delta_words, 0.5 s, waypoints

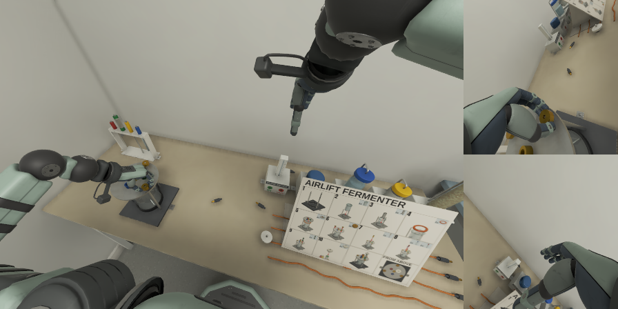R 135 204 302, 0 100 0, 27 0 96, 81, tips 13 -10 103, 18 89 104, 3 90 105, -11 90 102. L -313 519 326, 0 100 0, -72 0 -69, 19, tips 13 -23 104, 20 -55 105, 5 -54 105, -8 -34 50. Base. Camera 717, 0 73 68, 100 0 0

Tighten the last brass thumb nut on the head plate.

R away 1 L right 1 cw 49 close 15t499497499i499502499m500502499r500499500 B500500500
